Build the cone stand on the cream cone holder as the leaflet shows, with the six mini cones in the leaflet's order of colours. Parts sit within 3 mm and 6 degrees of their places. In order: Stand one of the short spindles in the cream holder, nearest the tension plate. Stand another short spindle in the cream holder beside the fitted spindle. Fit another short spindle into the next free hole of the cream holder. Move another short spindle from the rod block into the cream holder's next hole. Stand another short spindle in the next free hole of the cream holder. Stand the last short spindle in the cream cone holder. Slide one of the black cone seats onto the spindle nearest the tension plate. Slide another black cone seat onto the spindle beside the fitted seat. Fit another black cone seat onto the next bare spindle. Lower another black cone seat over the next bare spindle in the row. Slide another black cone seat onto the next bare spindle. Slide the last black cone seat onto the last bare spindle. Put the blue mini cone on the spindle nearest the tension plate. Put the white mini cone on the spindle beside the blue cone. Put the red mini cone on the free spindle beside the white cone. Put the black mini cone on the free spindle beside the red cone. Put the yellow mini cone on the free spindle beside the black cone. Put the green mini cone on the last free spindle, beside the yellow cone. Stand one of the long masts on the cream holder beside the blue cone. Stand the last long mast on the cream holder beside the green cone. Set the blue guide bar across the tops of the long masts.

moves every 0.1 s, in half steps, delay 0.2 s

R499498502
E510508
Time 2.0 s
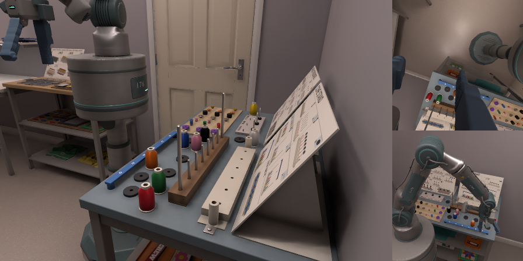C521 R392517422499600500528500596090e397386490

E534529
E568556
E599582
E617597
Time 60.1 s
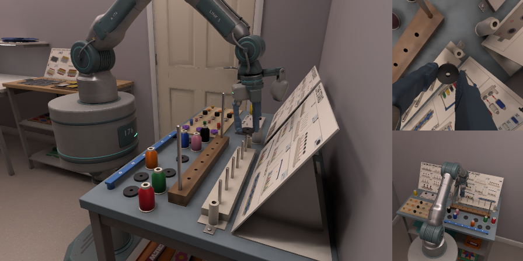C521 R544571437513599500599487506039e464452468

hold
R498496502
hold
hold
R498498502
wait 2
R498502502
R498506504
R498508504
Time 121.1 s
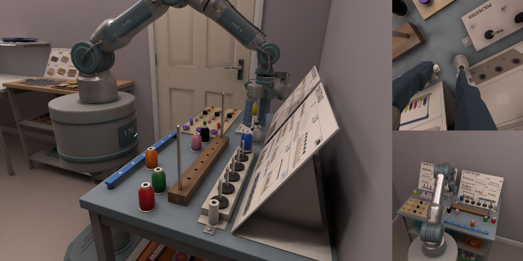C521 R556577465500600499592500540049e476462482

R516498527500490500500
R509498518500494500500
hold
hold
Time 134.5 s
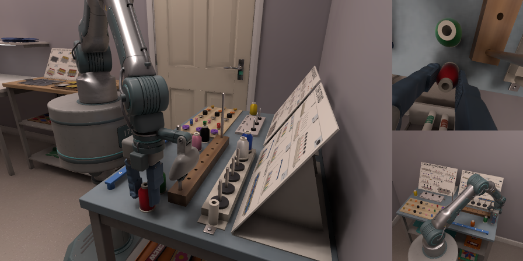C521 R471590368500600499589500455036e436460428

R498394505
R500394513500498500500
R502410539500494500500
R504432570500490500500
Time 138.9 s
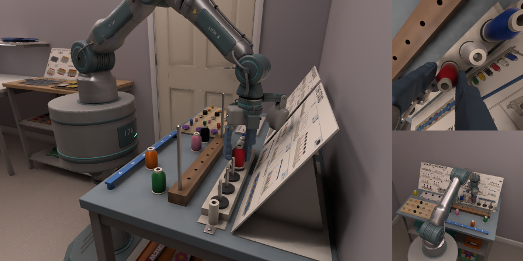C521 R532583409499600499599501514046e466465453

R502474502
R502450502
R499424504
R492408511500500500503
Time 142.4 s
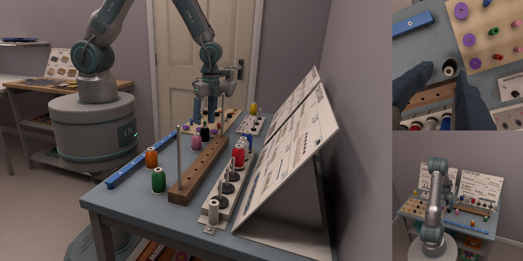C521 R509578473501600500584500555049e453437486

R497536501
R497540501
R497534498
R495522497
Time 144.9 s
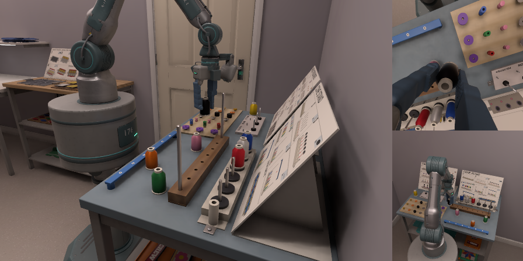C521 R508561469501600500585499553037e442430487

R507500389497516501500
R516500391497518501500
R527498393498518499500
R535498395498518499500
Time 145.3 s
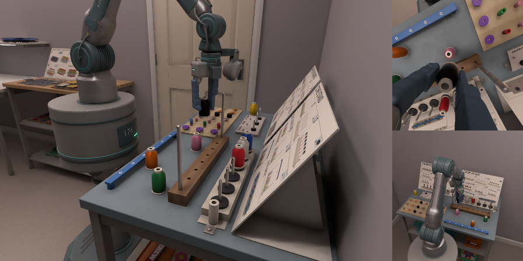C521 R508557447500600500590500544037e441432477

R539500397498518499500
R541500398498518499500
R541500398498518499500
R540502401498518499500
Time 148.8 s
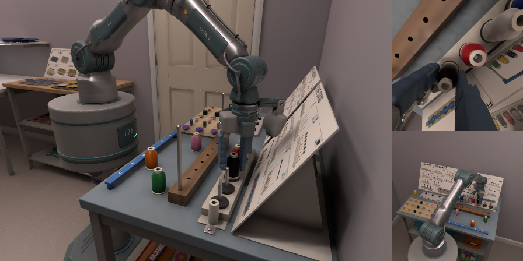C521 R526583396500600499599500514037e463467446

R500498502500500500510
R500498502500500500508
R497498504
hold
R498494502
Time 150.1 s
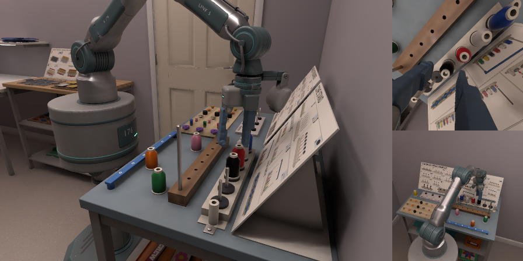C521 R528566401500600499599500514048e460459450

R529498605
R527496605
R529496607
R529498607
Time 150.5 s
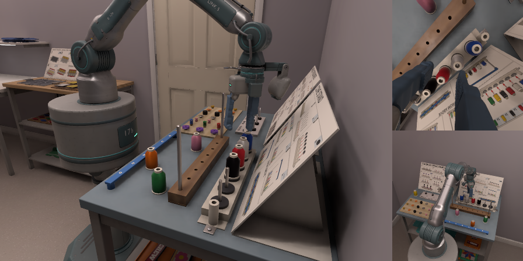C521 R535564423500600499599500514048e461453462

R529498605
R527496605
R528496605
R529498605
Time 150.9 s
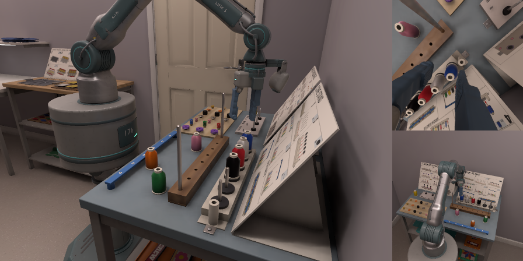C521 R542564446500600498599500514048e464451473

R529498605
R528498605
R528498603
R528498603
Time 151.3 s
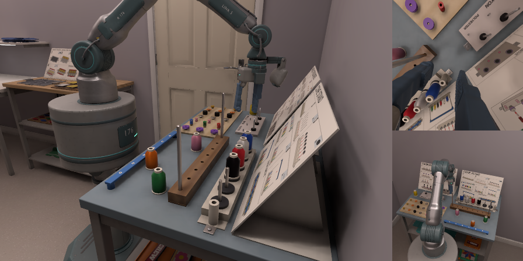C521 R549564469500600498599500514048e468451484

R530496603
R530498603
R528498603
R528498603
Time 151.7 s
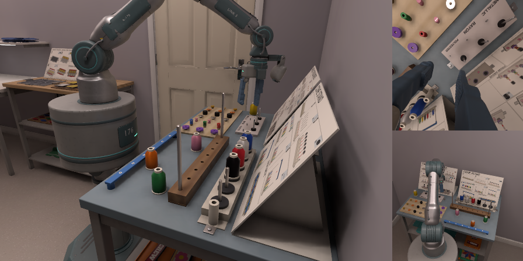C521 R556563491500600498599500514048e471453495

R528498603
R528496603
R528496603502500498500
R528498603
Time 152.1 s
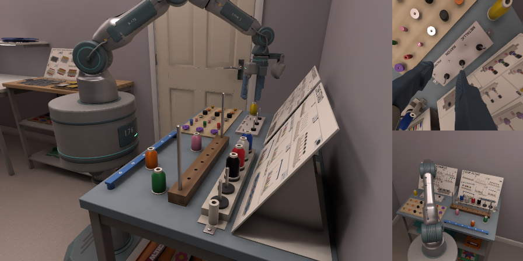C521 R563564514500600498599500514048e475459506

R528498601
R528498601
R528500601
R526508599
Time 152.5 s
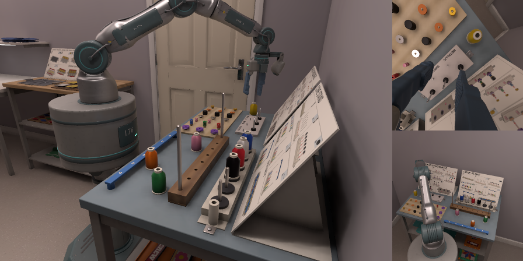C521 R569564537500600499599500514048e480468517

R522532584
R517556565
R509556536
R501540510
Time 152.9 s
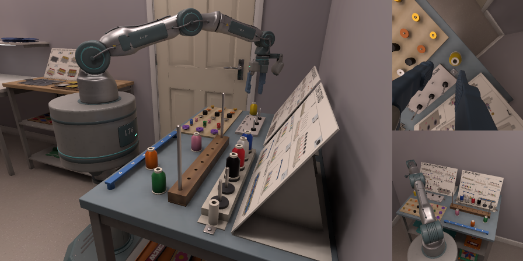C521 R575569557500600499599500514048e485486528

R496516499
hold
hold
R496498497
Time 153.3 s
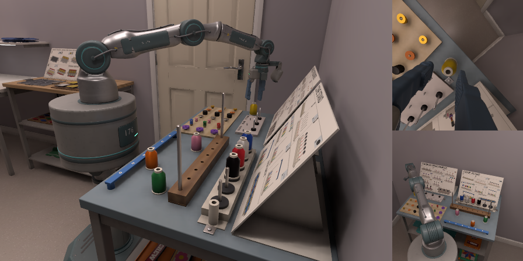C521 R577576560501600499599500514048e487496531

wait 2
R495496495
R493496493
R493496493
hold
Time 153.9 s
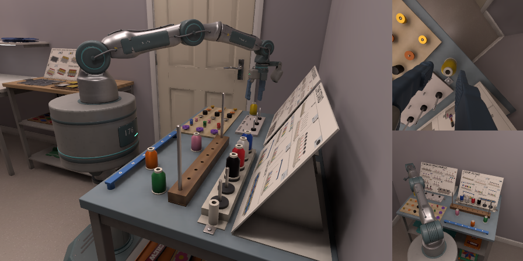C521 R577577560501600499599499514048e487495531

hold
R496504499
R496512499
R496522497
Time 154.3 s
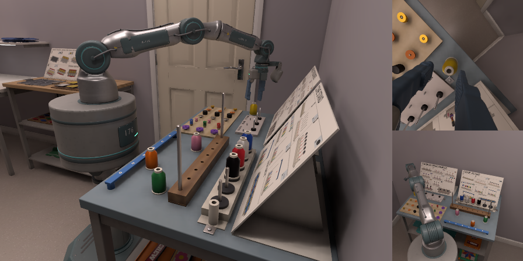C521 R576577560501600499599499514048e487494531

R496528497
R496536497
R496538499
R494532499
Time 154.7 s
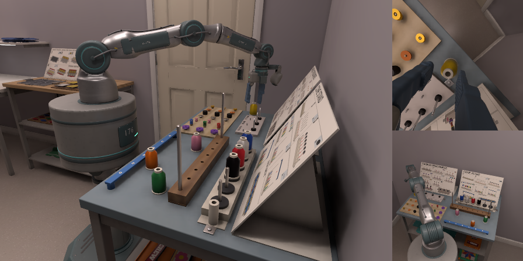C521 R576582560501600499599499514048e487497531

R492522497
R492512497
R494506497
hold
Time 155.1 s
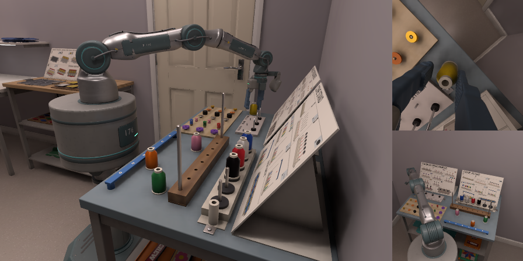C521 R576589560501600499599500514048e488500531

hold
R496496499500500500477
hold
hold
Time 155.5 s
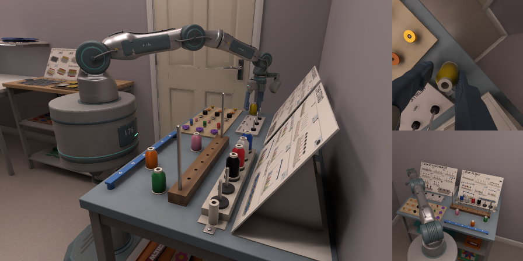C521 R576590560501600499599499514048e488500531

R494498497
hold
hold
hold
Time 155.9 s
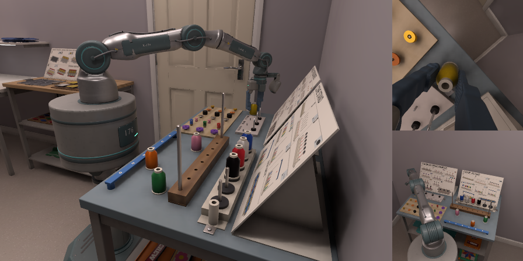C521 R576590560501600499599499514037e488500531

R496482497
R496460497
R495428493
R490408484
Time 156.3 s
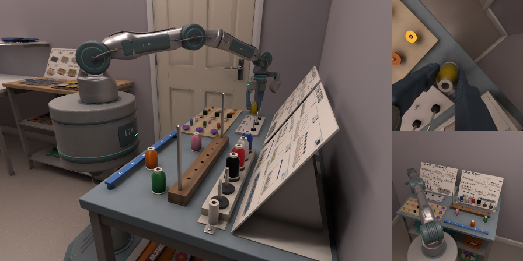C521 R576588560501600499599500514037e488500531

R485404464
R478414440
R473436419
R467458406
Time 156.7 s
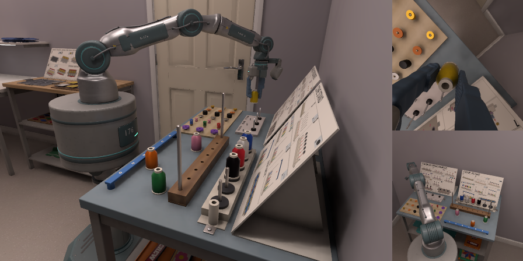C521 R574570554501600499599499514037e485486528

R466480398
R466490396
R466496396
R466496396
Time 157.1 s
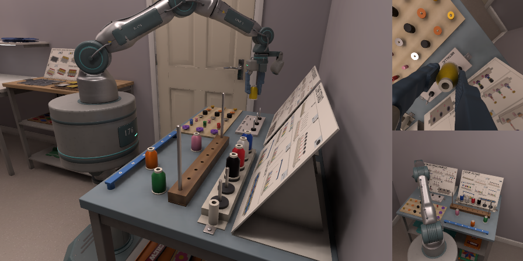C521 R568563534501600500599499514037e479468518

R464496396
R464496396
R466496396
R466496396
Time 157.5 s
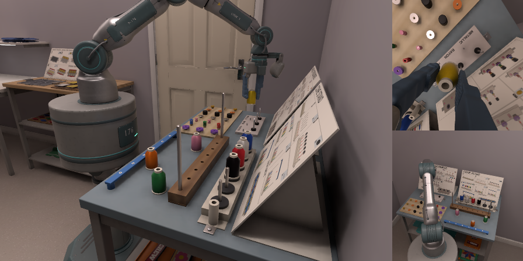C521 R560563511501600500599499514037e475458507

R466496396
R466496396
R466496396
R466498396
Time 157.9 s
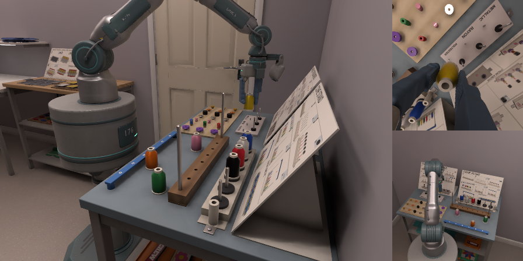C521 R554563489501600500599499514037e471453496

R466498396
R466498396
R466496398
R466496398
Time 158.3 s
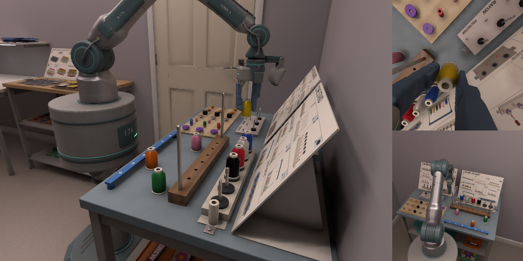C521 R547563466500600500599500514037e467450485

R466496396
R466498396
R466498398
R466496398
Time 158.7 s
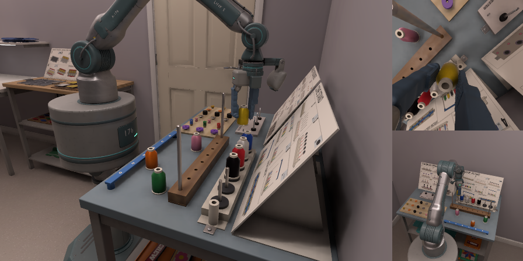C521 R539563443500600500599500514037e463449474

R466496398
R468498398
R468498400
R468498400
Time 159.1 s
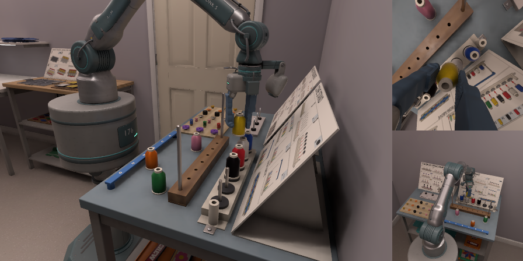C521 R532563421500600500599500514037e460451463

R466498400
R466496398
R467496402
R470500411
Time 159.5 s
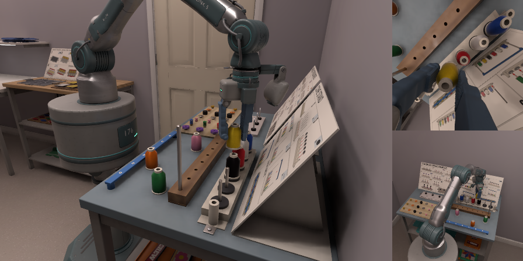C521 R525563398500600500599500514037e458456452

R478510438
R488518468
hold
R498502502
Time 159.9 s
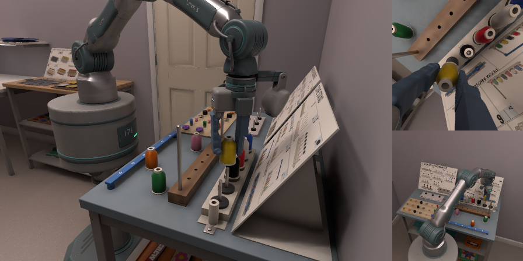C521 R520565381500600500599500514037e456462442

hold
hold
R500496502
hold
R501498506
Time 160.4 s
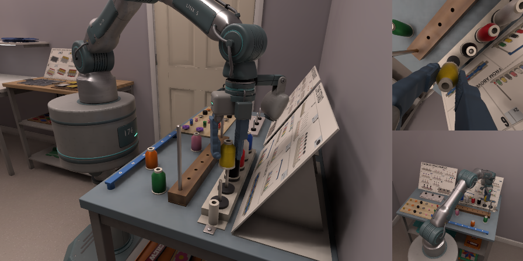C521 R520566381500600499599500514037e456463441

R503502508498500500500
R503504508
hold
R499500504
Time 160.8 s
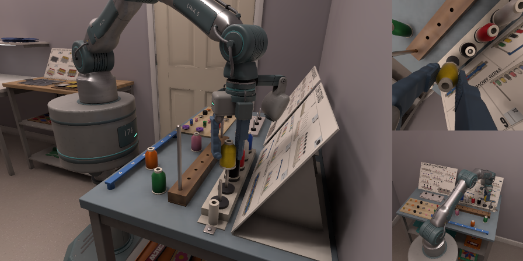C521 R520567381500600499599500514037e456464441

R497506504
R497514504
R500522502
R500532502
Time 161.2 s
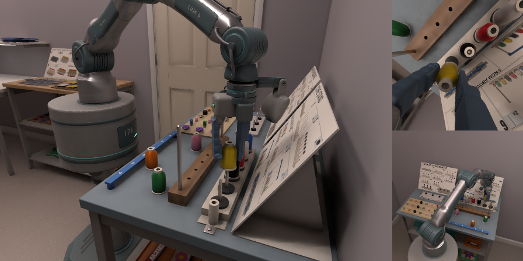C521 R521568382500600499599500514037e457464441

R500546502
R497546504
R499534504
R497520504
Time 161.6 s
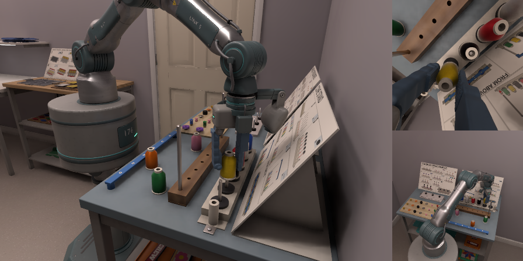C521 R521576382500600499599500514037e458468440

R498512502
R498506502
hold
hold
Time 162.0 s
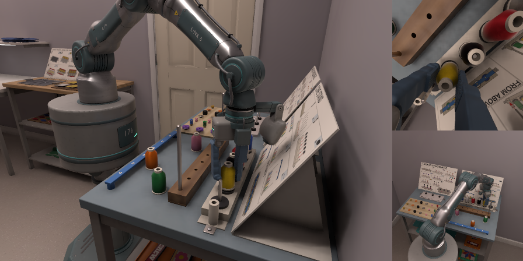C521 R521582382500600499599500514037e460471439

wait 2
R499498504
R501498508
R501498508
hold
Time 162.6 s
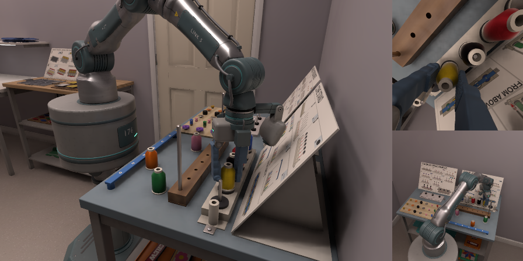C521 R521582382500600499599500514037e460471439

hold
R499498504500500500510
R499498504500500500509
hold
hold
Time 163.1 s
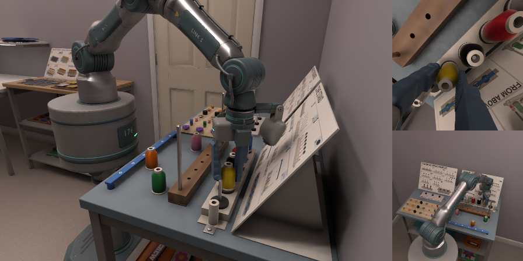C521 R521583382500600498599501514039e460471439

R500490502
R502478502
R501456504
R499426504
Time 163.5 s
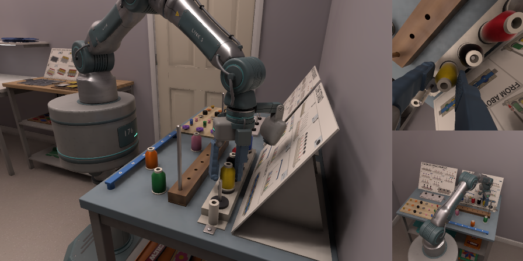C521 R521582382500600499599501514046e460471439

R484418514500496500503
R454444538500486500500
R428476560500478500500
R418492568500476500500
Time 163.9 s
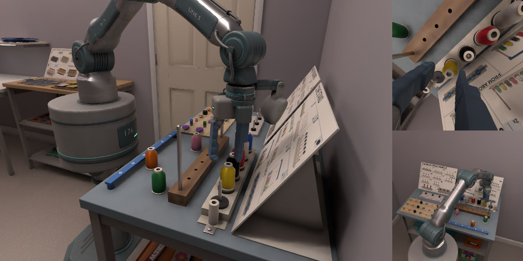C521 R519568384500600498599500517046e457463442

R412496565502474500500
R408498552502470501500
R403498530502470501500
R400498495502476501500
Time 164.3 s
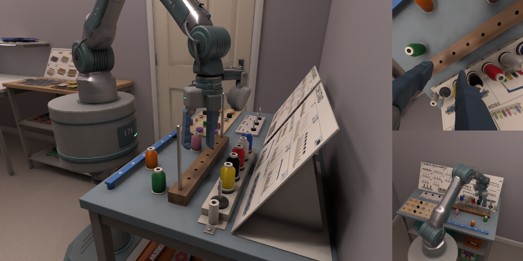C521 R501567398501600499593500536049e446447450

R408506469502480501500
R424526455501484503500
R447540460499488502500
R475542480
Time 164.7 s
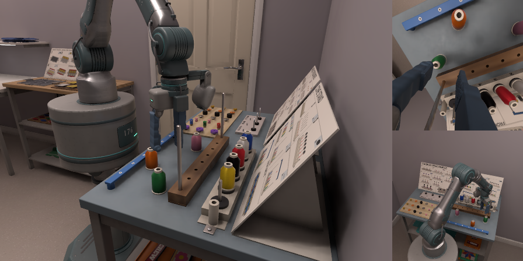C521 R481568396501600500585499552049e436440451

R492532497
hold
R498500503
hold
